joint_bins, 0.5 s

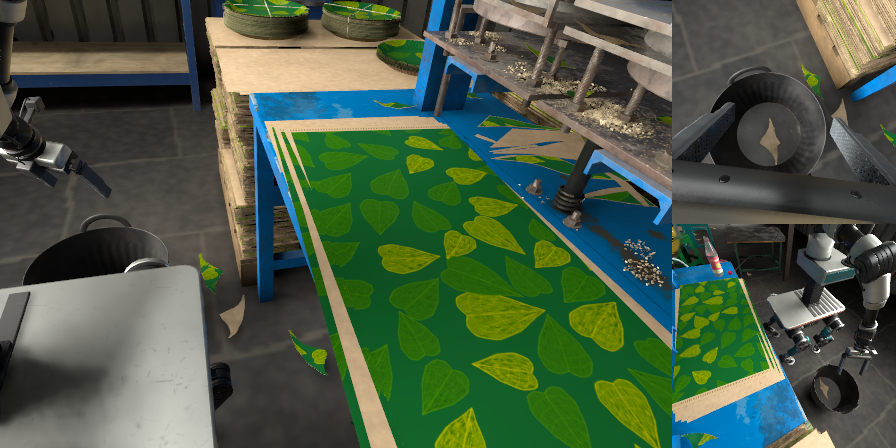R joints -78 91 25 83 50 -40 137, 21 583 524, 25 45 -86, 88 -48 0, 128. Torso joints 176. Camera 289 -404 1122, 29 74 -60, 95 -30 9

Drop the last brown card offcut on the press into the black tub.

done
